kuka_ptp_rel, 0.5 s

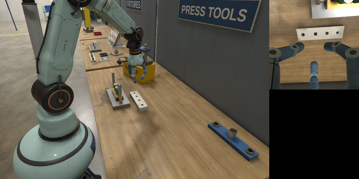R joints -27 15 111 -4 49 -26, 403 200 191, 4 0 -100, 56 83 2, 47, tips 0 -31 146, 27 16 146, -28 16 146. Torso joints 319. Base. Camera 124 -617 608, 27 83 -50, 95 -32 -2

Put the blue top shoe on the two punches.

PTP_REL {A1 13.58, A2 3.86, A3 -3.98, A4 0.15, A5 -3.26, A6 -17.55}
GRIP(47.5)
